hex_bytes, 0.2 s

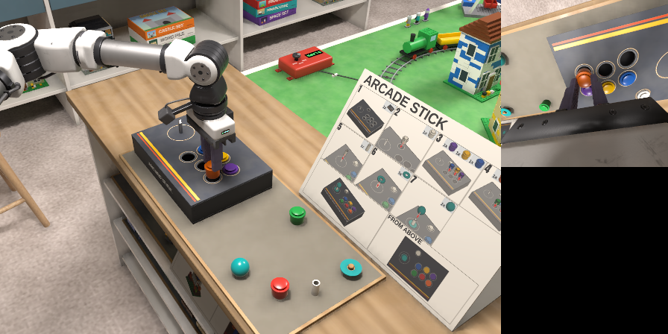R -79 665 819, 0 100 0, -56 0 83, 23. Camera 773, 0 64 77, 100 0 0

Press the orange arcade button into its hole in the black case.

7FE80384F800800800FF8
